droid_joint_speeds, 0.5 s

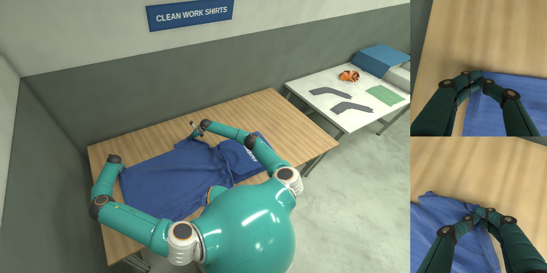R joints 73 32 -55 58 58 -59 105, 690 -117 44, 46 18 -87, 41 -91 3, 0, tips 0 -6 146, 12 3 147, -12 6 147. L joints 79 62 -86 66 -99 51 -56, 639 409 41, 37 11 -92, 11 -99 -7, 0, tips 0 4 145, 12 -4 147, -12 -3 146. Torso joints 476. Base. Camera -116 265 1099, 55 -34 -76, -48 -88 4

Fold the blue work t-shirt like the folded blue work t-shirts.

[0.00, 0.00, 0.00, 0.00, 0.00, 0.00, 0.00, 1.00, 0.000, 0.000, 0.000, 0.000, 0.000, 0.000, 0.000, 0.000, 0.000, 0.04, -0.11, 0.02, -0.10, 0.10, 0.15, -0.07, 0.61, 0.000, 0.049, -0.001, 0.000, -0.050, 0.000, 0.000, -0.049, -0.001, 0.000, 0.000, 0.000, 0.000]
